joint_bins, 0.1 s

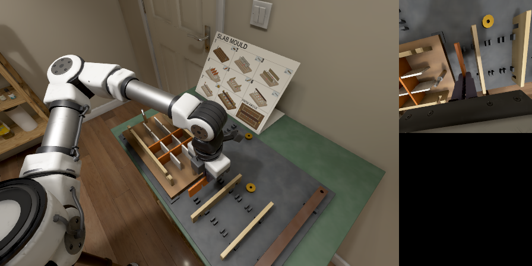R joints -63 107 82 131 72 85 -69, 588 -36 108, 0 0 -100, 1 -100 0, 4. Torso joints 602. Base. Camera 412 -240 596, 40 53 -74, 77 -64 -4

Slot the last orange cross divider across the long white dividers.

118 128 121 126 123 134 138 0 128 128 128 128
